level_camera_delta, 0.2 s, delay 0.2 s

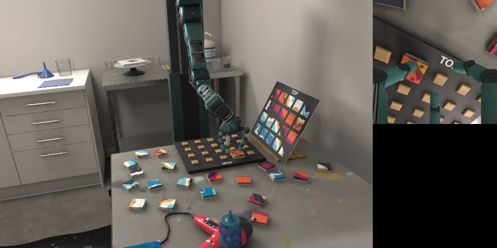R 163 636 1253, 0 100 0, -98 0 -18, 71, tips 0 -44 152, 37 22 152, -38 22 152. Base. Camera 705, -2 37 93, 100 6 0

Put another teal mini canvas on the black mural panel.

R500500500500500500501t500500500i500500500m499500500 B516500498
